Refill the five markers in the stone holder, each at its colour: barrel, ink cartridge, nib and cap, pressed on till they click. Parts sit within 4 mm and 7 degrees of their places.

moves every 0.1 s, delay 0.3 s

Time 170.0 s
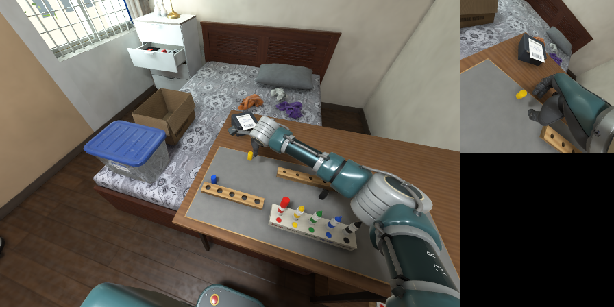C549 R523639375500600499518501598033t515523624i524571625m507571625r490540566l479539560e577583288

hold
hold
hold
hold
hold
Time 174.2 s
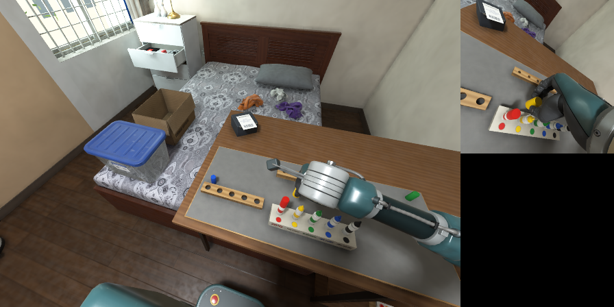C549 R552620315500600500550500586015t515531624i524561625m505561625r490542557l478542551e612577252

hold
hold
R499509499500500499500t501511497i499495499e500500499
R499519499501500498500
R498522500501500498500
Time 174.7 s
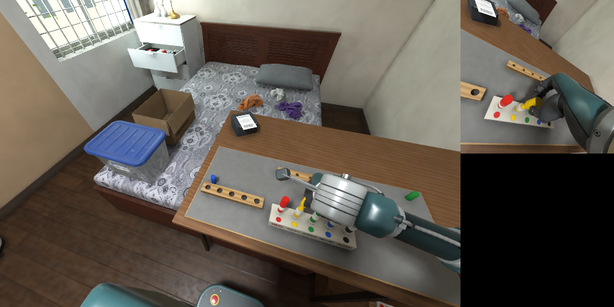C549 R555619308500600500553500585016t515530624i524561625m507562625r490543556l478542551e615576247

R498521500
R498517500
R498513499
R499507499
Rt501512497
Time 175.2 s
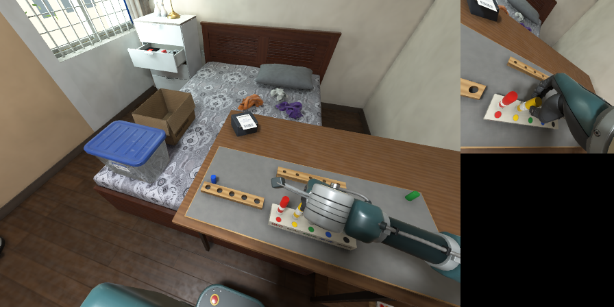C549 R555628309502600501553498585016t515530624i524561625m507562625r490543556l478542551e614580247

Rt502514496i499494498m499493497
Rt502515495i499493497m499492497
Rt501512497i499494498m500494498
R499502499t500504499i500499500m501498500
R498501499t500499500i500501500m501501500
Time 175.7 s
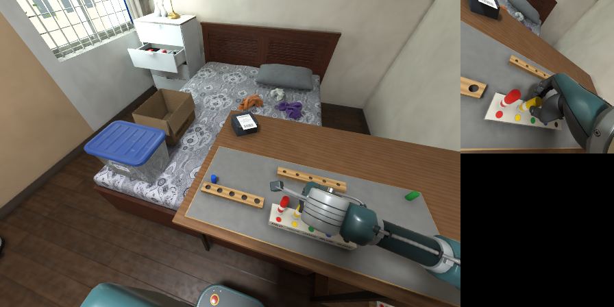C549 R555630309502600501553498585015t515531624i524561625m506561625r490543556l478542551e614581246

Rt500499500i500502500m500502500
Rt500498500i500502500m500502500
R499500499t500498500i500503500m500502500
R499497499t500497500m500502500
R499484499t500495500i500507500m500507500r500499504l500499503
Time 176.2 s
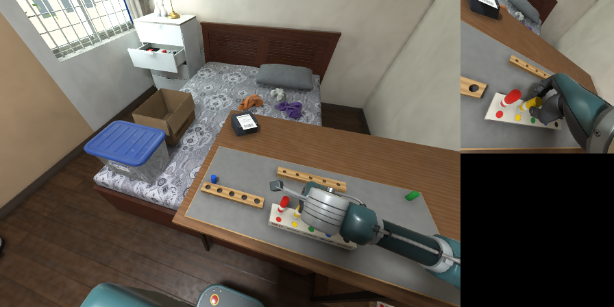C549 R555631309502600501553498585019t515529624i524562625m507563625r490543556l478542551e613581246

R503471501
R518469503500501500500r500498507l501498506e510478488
R534475506500503500500l500499503e514475475
R545485508500504500500i500501500r500500503e514478467
R550495508500504500500r500500502l500500502
